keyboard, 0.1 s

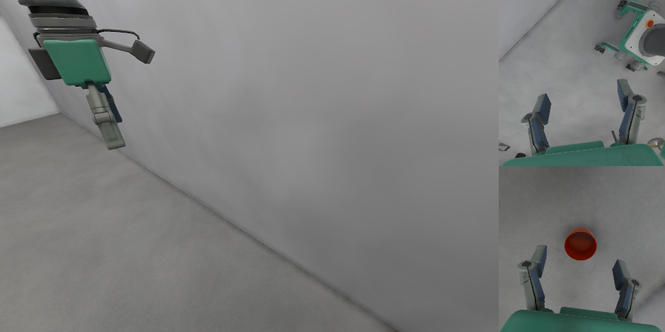R 422 950 0, 0 100 0, 48 0 88, 100. L -234 141 300, 0 100 0, 52 0 -85, 100. Base. Camera 1048, 0 58 81, 100 0 0

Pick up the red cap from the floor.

R> d1 f14 s1 x8
